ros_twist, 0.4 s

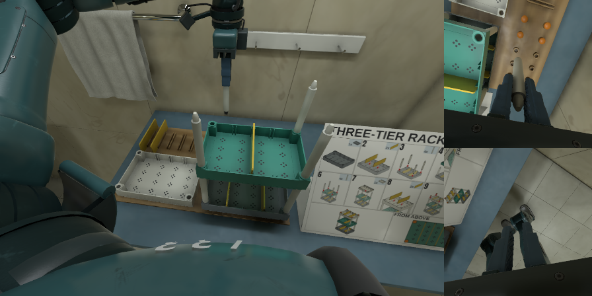R 331 -280 254, 1 1 -100, -43 -90 -1, 14. L 520 254 308, 1 -1 -100, 93 38 1, 16. Base. Head 29 47. Camera 99 38 553, 60 33 -73, 48 -88 0

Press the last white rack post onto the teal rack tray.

right_twist: {linear: {x: 0.000, y: 0.000, z: 0.000}, angular: {x: 0.00, y: 0.00, z: 0.00}}
right_gripper: {position: 0.014}
left_twist: {linear: {x: -0.156, y: -0.007, z: 0.079}, angular: {x: 0.00, y: 0.00, z: 0.31}}
left_gripper: {position: 0.000}
cmd_vel: {linear: {x: 0.000, y: 0.000}, angular: {z: 0.000}}
head: {pan: 0.00, tilt: 0.00}
